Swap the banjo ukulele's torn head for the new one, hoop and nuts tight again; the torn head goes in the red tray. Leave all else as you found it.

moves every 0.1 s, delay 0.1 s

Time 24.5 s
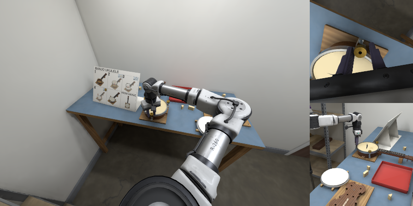C541 R496630367501600500405501470032e565565309

R500500500500561500500e499494499
R500500500500561500500
R500500500500562500500
R501500500500562499500
R500500500499561500500
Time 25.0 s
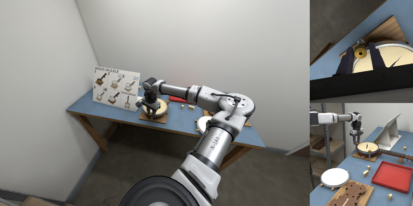C541 R496630367500600501430500571032e565560309

R500500500500561500500
R500500500500557500468e498491499
R500499500500537500500
R500500500500515500500
hold
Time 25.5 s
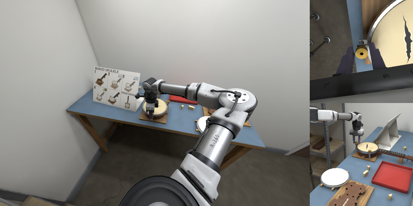C541 R496630367500600500509500600032e563555308

hold
hold
R500500500500496500500
R500500500500476500500
R500500500500453500500
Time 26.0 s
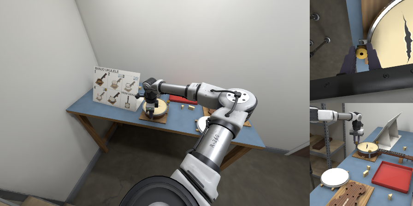C541 R496630367500600500504499600022e563555308

R500500500500441500500
R500500500500439500500
R500500501500439500500
R499500501500439500500
R499500502500439500500
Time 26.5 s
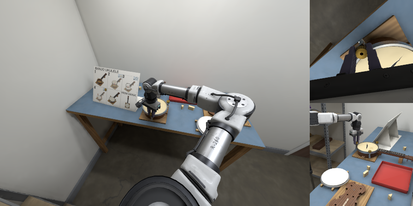C541 R496630367501600500416500555022e564560309

R499499502500438500500
R498499502500438501500
R498499502500438501500
R497499502500439501500
R497499502500439501500
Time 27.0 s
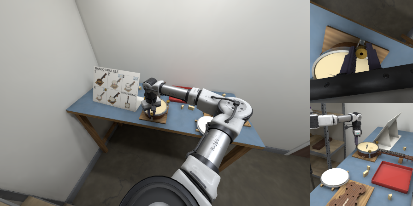C541 R496630366501600500413501451022e565564309

R496499502500438501500
R496499502500438501500
R496499501500438501500
R496499501500438502500e501512501
R495499500499438502500
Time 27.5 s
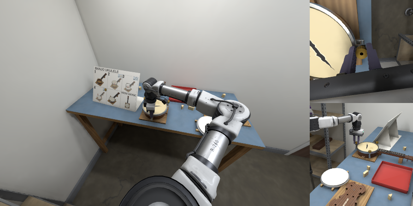C541 R497630367502600501503500400022e566568309

R495499500499439501500
R495499499500439501500
R496499499499438501500
R496499499499438501500
R496499498499438501500
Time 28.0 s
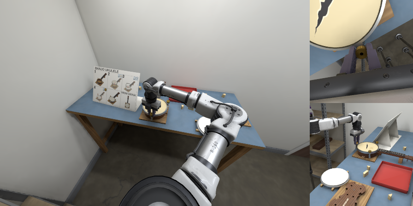C541 R496630367501600501590499457022e566572309

R496499498499438501500
R497499498499442501500
R497499498499463500500
R498499498500485500500
hold
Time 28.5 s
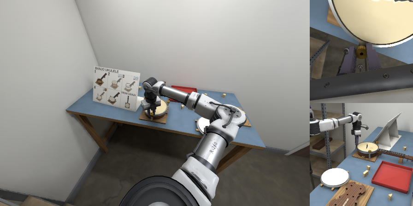C541 R496630367501600501591499541022e566573310

hold
R498499498499500500510
hold
hold
hold
R500500500500505500500
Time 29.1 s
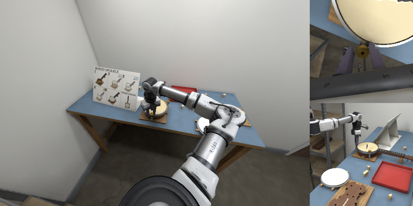C541 R496629367501600500591499542032e566573310

R500500501500525500500
R500500500500546500500
R500500500500558500500
R500500500500561500500e501499499
R500500500500562500500
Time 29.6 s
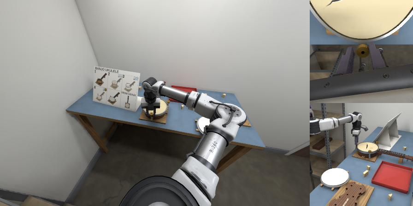C541 R496629367501600500599499489032e566572310

R500500500500562500500
R500500500500561500500
R500500500500561500500
R500500500500561500500
R500500500500561500500
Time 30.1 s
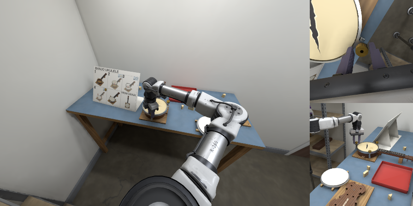C541 R496629367500600500536500407032e566570310

R500500500500561499500
R500500500500562499500e499495500
R500500500500562500500
R500500500500561500500
R501500500500561500500
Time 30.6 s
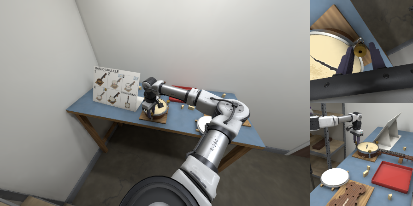C541 R496629367500600500434500425032e565567309

R500500500500561500500
R500500500500562500500
R500500500500561499500e498493500
R500500500500561499500
R500500500500561500500
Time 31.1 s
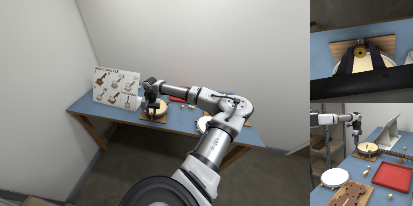C541 R496629367500600500403500524032e565562309

R500500500500562500500
R500500499500562500500
R500500500500561500500
R501500500500557500468e498492499
R500500500500537500500
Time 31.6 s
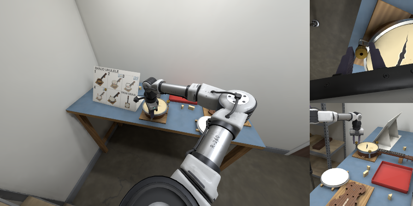C541 R496629367500600500476500597032e564556308

R500500500500515500500
hold
hold
hold
R500500500500496500500
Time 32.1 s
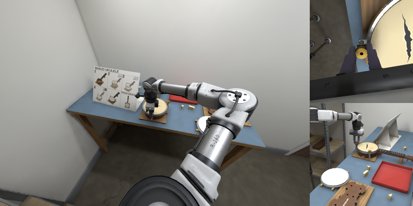C541 R496629367500600501509499600022e563555308

R500500500500476500500
R500500500500453500500
R500499500500441500500
R500499500500439500500
R500499501500439500500
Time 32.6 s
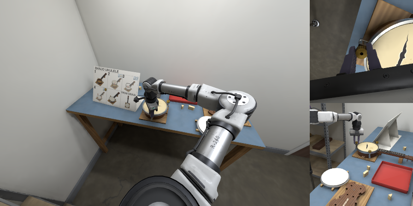C541 R496629367500600500456500590022e564558308

R499499501500439500500
R499499501500439500500
R499499502500438500500
R498499502500438500500
R498499502500438501500
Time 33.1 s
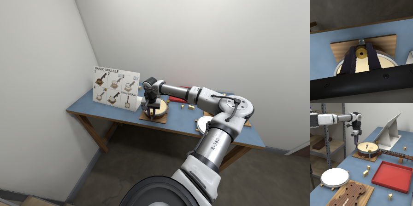C541 R496629366501600500400501503022e565563309

R497499502500439501500
R497499502500439501500
R497499502500438501500
R496499501500438501500
R496498501500438502500
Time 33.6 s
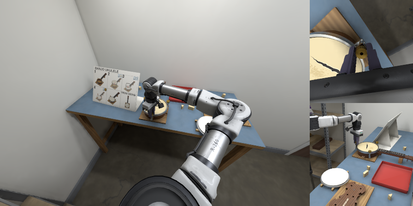C541 R496629367501600500451501413022e565567309

R496498501500438502500
R496498500500438501500
R495498500500439501500
R495498500499439501500
R496498499499438501500
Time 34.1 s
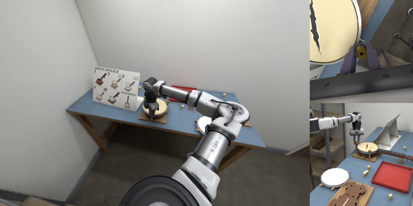C541 R497629367501600501554500416022e566570309

R496498499499438501500
R496498499499438501500
R497499499499438501500
R497499499500442501500
R498498498500463500500
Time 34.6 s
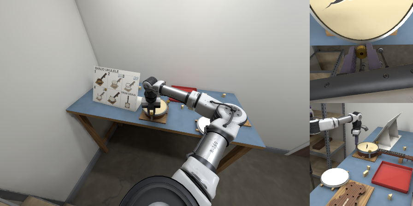C541 R496629367501600500600499510022e566572310

R498496499500485500500
R499492499
R500489500
R500492500
hold
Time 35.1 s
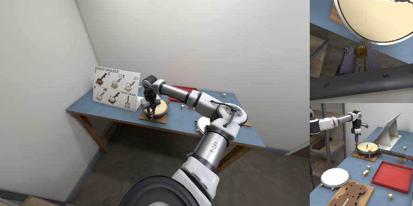C541 R496626367500600500591499542022e566572310

hold
R500500500
R501498500500502500500
R505490500500514500500
R511482500500528500500
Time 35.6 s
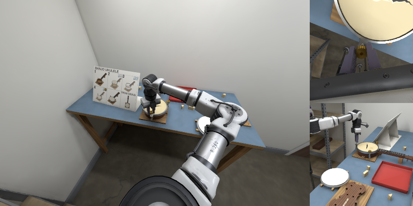C541 R496625367500600500592500539022e566571310

R524485500500541500500e512492486
R537493500500549500500e519498479
R545499500500553500500e521497475
R547499500500555500500e520495474
R547500500500555500500
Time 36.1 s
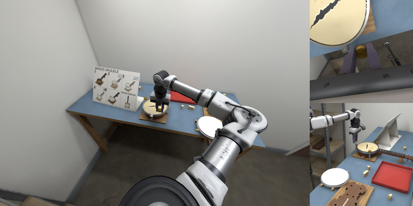C541 R512620367500600500592500461022e572568302

R546501500500555500500
R545505500499555500500
R544511500500555500500
R538522500500555499500
R530532500500555499500
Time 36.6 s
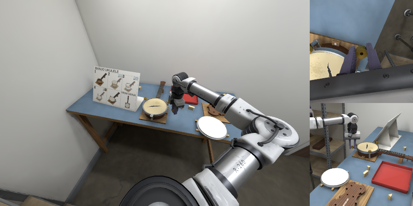C541 R536623367500600500519500402022e581566289

R518539500500555500500
R509542500500554500500
R503540500500549500500
R500534500500541500500
R499525500501531500500e501515500
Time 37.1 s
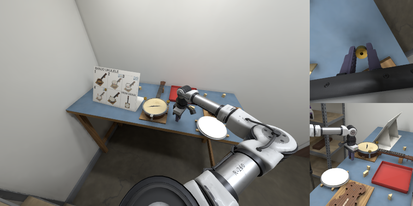C541 R543643367500600500433500426022e583573286

R500517500500521500512
R500509500500511500500
hold
hold
hold
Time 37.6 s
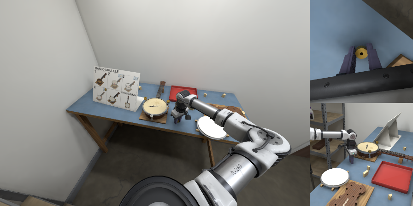C541 R542649367500600500416500446031e583577287

hold
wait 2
R501487501500517500500
R501473501500536500500
R500461501500550500500
R499457501499557500500
